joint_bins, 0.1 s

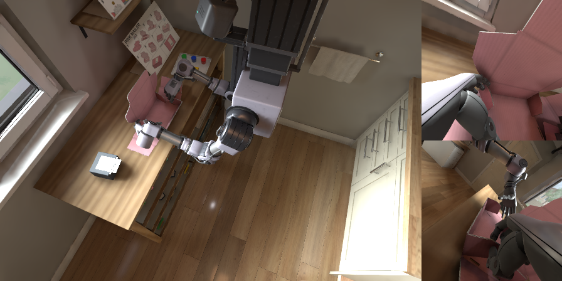R joints 15 -1 98 43 -91 -77, 521 -132 59, 25 14 -96, 12 98 17, 0, tips 15 41 107, 22 55 109, 5 44 65, -12 41 58, -27 38 54. L joints 16 -6 92 33 -73 32, 567 73 83, -9 -83 -55, -95 -9 29, 96, tips 15 26 116, 27 -119 116, 5 -120 117, -17 -120 113, -43 -114 94. Torso joints 659. Base. Camera -33 661 1286, 17 -43 -88, -94 -33 -2

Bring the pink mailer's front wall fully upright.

136 129 114 130 128 128 0 128 128 128 128 128 128 128 128 128 128 128 128 128 128 128 128 128 128 128 128 128 255 128 128 128 128 128 128 128 128 128 128 128 128 128 128 128 128 128 128 128
